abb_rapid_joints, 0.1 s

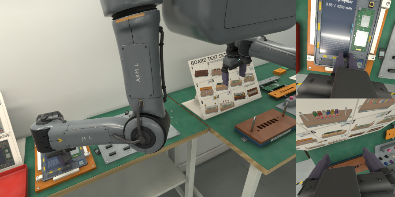R joints -35 10 8 135 3 -100 -1, 238 -351 174, 1 -20 -98, -4 -98 20, 94. L joints -14 -4 51 98 -56 -67 4, 273 461 32, 24 0 -97, -3 -100 0, 15. Torso joints 597. Base. Camera -362 405 587, 78 -38 -49, -46 -89 -6
T_ROB_R: MoveAbsJ [-34.6,9.8,7.5,134.6,2.7,-100.2,-1.0], vmax, fine, tool0;
T_ROB_R: g_MoveTo 94.0;
T_ROB_L: MoveAbsJ [-14.4,-3.7,50.8,97.6,-56.4,-66.5,4.4], vmax, fine, tool0;
T_ROB_L: g_MoveTo 14.7;
Set_torso [597.5];
Set_base [0.0,0.0,0.0];

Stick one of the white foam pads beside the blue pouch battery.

T_ROB_L: MoveAbsJ [-10.8,-2.3,49.8,95.3,-57.8,-75.7,6.7], vmax, fine, tool0;
Set_base [0.1,0.1,0.0];
